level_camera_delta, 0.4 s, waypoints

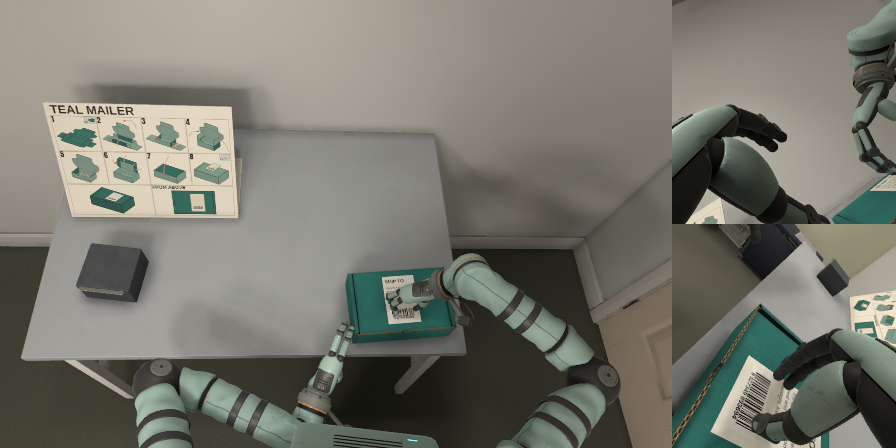R 237 1095 386, -1 100 1, -100 -1 8, 35, tips 13 16 105, 18 63 105, 3 64 106. L 95 1035 282, 39 48 79, -8 87 -49, 75, tips 13 4 105, 18 -83 105, 3 -83 105. Base. Camera 1974, 6 88 48, 100 -7 0

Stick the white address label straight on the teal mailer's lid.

R501522489499500500501t501500500i500500500m500499500 L500501500500500500499t500500500i500500501m500500500 B500500500
